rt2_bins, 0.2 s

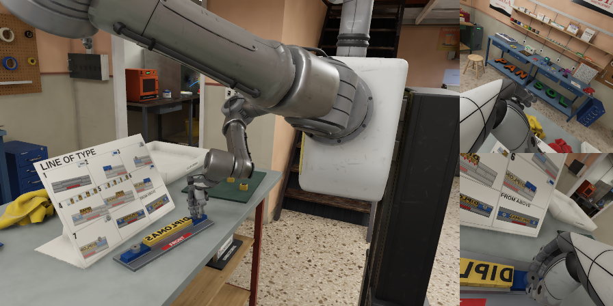R 469 -130 45, 0 0 -100, 74 -67 0, 19, tips 16 33 134, 26 69 135, 7 67 135, -12 46 61. L 583 101 587, 43 -70 -57, -80 -59 11, 104, tips 9 10 133, 25 -112 135, 6 -113 135, -11 -113 131. Base. Camera 59 791 542, 30 -91 -27, -94 -33 4

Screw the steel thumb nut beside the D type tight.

0 128 128 128 128 128 128 218 129 122 129 128 131 129 128 131 129 128 128 128 128 128 128 128 128 128 0 128 128 128 128 128 128 128 128 128 128 128 128 128 128 128
